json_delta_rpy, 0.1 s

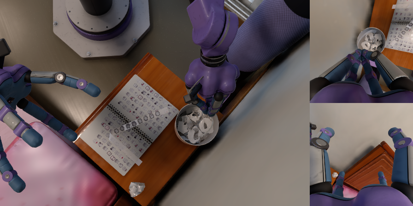R 692 -156 497, 85 52 -7, 52 -85 -4, 195, tips 0 -110 179, 109 0 179, 0 109 179, -109 0 179. L 727 196 220, 52 -9 -85, -18 -98 0, 3, tips 0 11 182, 10 1 184, 2 -11 184, -9 -1 183. Camera 786 12 1050, -15 5 -99, 36 93 -1

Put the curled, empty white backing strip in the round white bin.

{"left": {"position": {"x": 3.2, "y": -3.4, "z": -9.5}, "rotation": {"roll": -0.1, "pitch": 0.5, "yaw": 0.0}, "grip": 0.00, "thumb": {"thumb_x": 0.0, "thumb_y": -0.9, "thumb_z": -0.5}, "index": {"index_x": -1.5, "index_y": -0.4, "index_z": -1.0}, "middle": {"middle_x": -0.5, "middle_y": 1.8, "middle_z": -1.1}, "ring": {"ring_x": 1.5, "ring_y": 0.1, "ring_z": -1.0}}}
